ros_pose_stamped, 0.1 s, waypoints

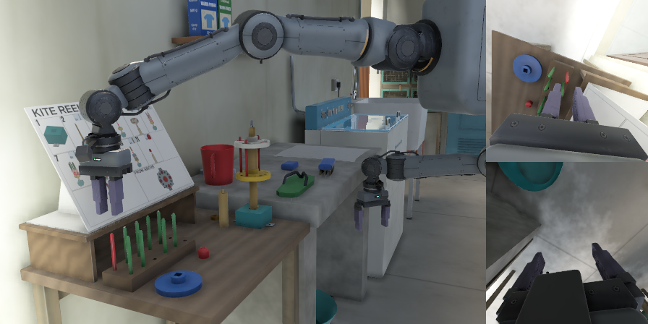R 389 51 599, 0 0 -100, 0 -100 0, 94. L 46 917 869, 0 0 -100, 58 81 0, 26. Base. Camera -897 925 1147, 93 -30 -21, -31 -95 -3
right_pose: {position: {x: 0.3885, y: 0.0512, z: 0.5987}, orientation: {x: 1.000, y: 0.000, z: 0.000, w: 0.000}}
right_gripper: {position: 0.0940}
left_pose: {position: {x: 0.0461, y: 0.9172, z: 0.8689}, orientation: {x: -0.306, y: -0.952, z: -0.001, w: 0.001}}
left_gripper: {position: 0.0255}
base: {forward: 0.0000, left: 0.0000, turn_left: 0.000}

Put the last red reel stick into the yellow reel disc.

right_pose: {position: {x: 0.3882, y: 0.0516, z: 0.5989}, orientation: {x: 1.000, y: 0.000, z: 0.000, w: 0.000}}
left_pose: {position: {x: 0.0462, y: 0.9174, z: 0.8391}, orientation: {x: -0.306, y: -0.952, z: -0.001, w: 0.001}}
base: {forward: -0.0002, left: 0.0000, turn_left: 0.000}
